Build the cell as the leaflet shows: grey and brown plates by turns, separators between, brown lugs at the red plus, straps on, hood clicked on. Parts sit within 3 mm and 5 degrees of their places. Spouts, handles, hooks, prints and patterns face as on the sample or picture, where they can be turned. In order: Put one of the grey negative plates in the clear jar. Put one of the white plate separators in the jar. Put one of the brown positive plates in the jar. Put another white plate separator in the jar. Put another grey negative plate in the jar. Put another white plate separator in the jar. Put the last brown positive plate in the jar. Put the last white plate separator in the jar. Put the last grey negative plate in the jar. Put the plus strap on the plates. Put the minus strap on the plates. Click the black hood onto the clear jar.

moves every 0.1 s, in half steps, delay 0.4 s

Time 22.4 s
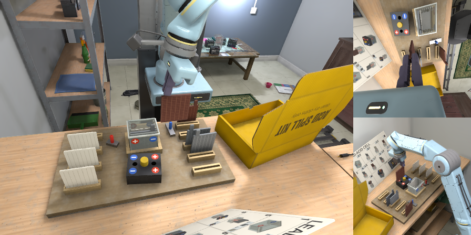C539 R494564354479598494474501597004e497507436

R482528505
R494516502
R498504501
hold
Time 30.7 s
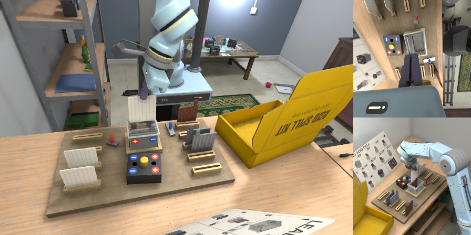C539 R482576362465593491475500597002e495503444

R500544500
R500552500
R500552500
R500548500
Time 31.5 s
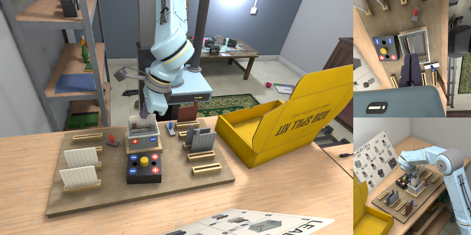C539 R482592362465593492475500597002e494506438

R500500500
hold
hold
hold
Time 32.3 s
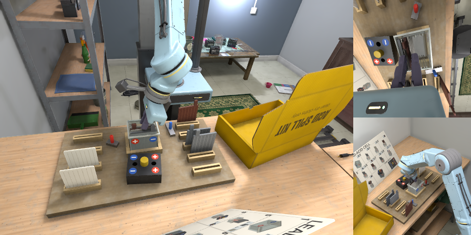C539 R482599362465593492475500597012e493508435

R562476487469488468500
R579482485468488449500
R586488488487492434500
R587494490511496430500
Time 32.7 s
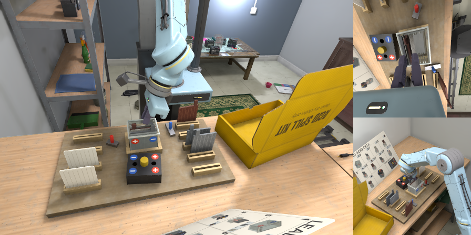C539 R484593362467594487473504596012e494505439

R582498493533496442500
R577500499549492458500
R570506501548488478500
R556512501539488493500
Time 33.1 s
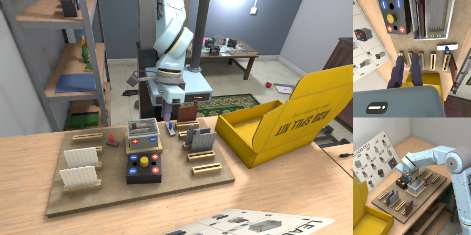C539 R500589359502595469473530591017e487502446

R539516500523492499500
R521518498510496501500
R510512501
hold
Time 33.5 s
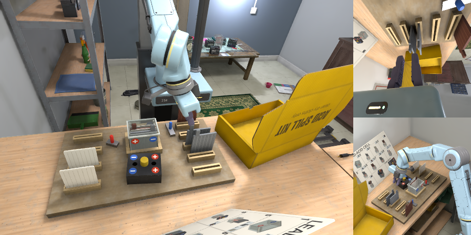C539 R516589358533594498475510596017e480512433

hold
hold
R499516498
R499532498
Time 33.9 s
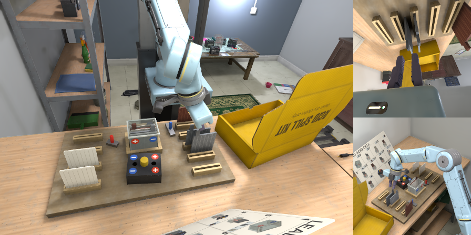C539 R522593358533594510471500596017e483517426

R501534497
R501524494
R501514494
R501506497
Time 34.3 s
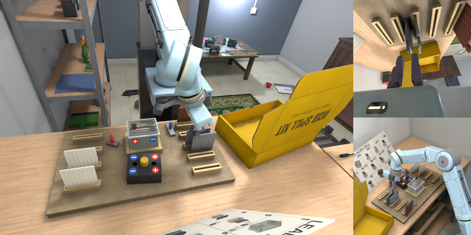C539 R522595358533594510472500596017e482517426

hold
R500498500498500501483
hold
hold
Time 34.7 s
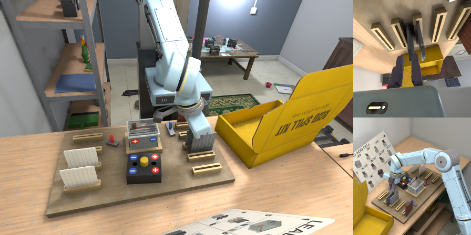C539 R522600357533594510471500596017e482520423

hold
hold
hold
hold
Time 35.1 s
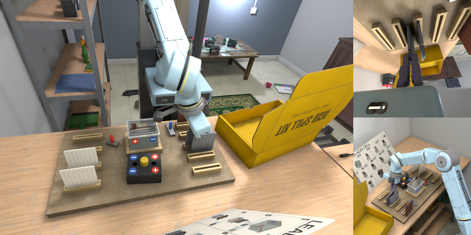C539 R522600357532594509471500596005e482519424

hold
R501478502
R501454502502504499500
R500434500499518498500
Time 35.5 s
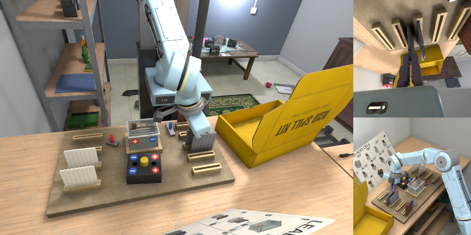C539 R522600357532594509471500596004e482519424

R498428497499538498500
R501434497500562500500
R499442496500580500500
R495448496500588500500
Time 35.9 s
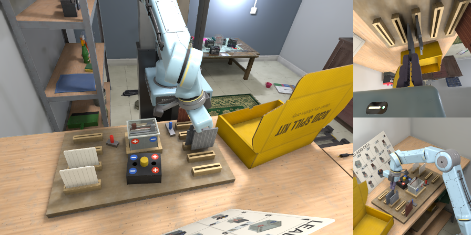C539 R523593357533594509475500597004e483518425

R488454496502590499500
R484456498502590499500
R478458500500588500500
R472462502501586502500
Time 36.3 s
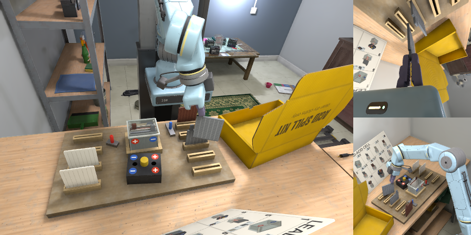C539 R522579357533594491524501597004e487509435

R466466504500586500500
R463472506500588500500
R458476509500588500500
R455482509502588499500
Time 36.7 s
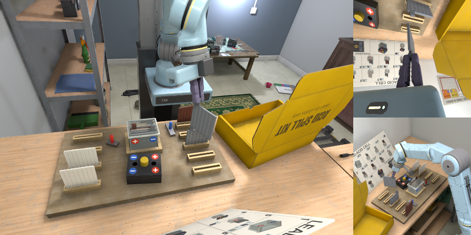C539 R518570356520594472580500560004e495501447

R451484509502592499500
R450488512500592500500
R451496514500590500500
R451502514500590500500
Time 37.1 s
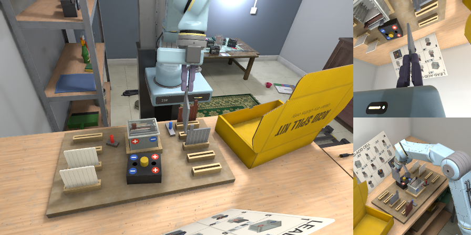C539 R509565358499594466600500499004e502497454

R450508512500590500500
R454518514501580502500
R457528512501564502500
R470532508500542500500
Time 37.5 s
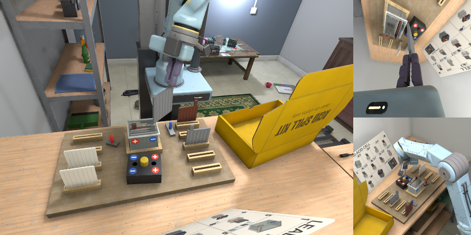C539 R498563361478594474576499435004e506498454

R483530507500520500500
R493520504
R498508501500502500500
R500500500
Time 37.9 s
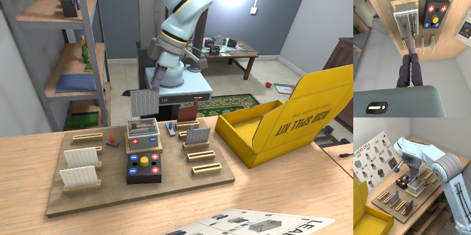C539 R489567363468594490530500405004e509500448

hold
hold
R500506500
R500516500
